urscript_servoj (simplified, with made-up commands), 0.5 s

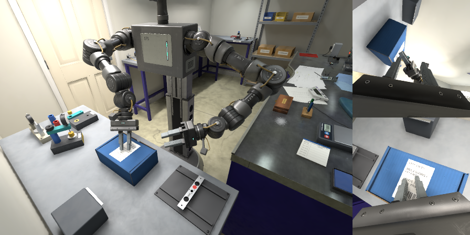R joints 91 -14 -115 71 -46 -20 -37, 605 157 95, 49 30 -82, 52 -85 1, 20. L joints 33 74 -68 107 10 19 -19, 531 326 155, 65 -75 -15, 21 -2 98, 50. Torso joints 844. Base. Camera 919 635 597, -69 -45 -56, -53 85 -3
right: servoj([1.5921, -0.2484, -2.0084, 1.2309, -0.8038, -0.3430, -0.6436])
right: rq_move(208)
left: servoj([0.5810, 1.2874, -1.1833, 1.8629, 0.1806, 0.3357, -0.3288])
left: rq_move(139)
set_torso([0.844])
set_base([0.000, 0.000, 0.0000])

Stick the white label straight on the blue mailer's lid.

right: servoj([1.5828, -0.2464, -1.9931, 1.3404, -0.8472, -0.4225, -0.5643])
left: servoj([0.5833, 1.2827, -1.1831, 1.8566, 0.1777, 0.3375, -0.3276])
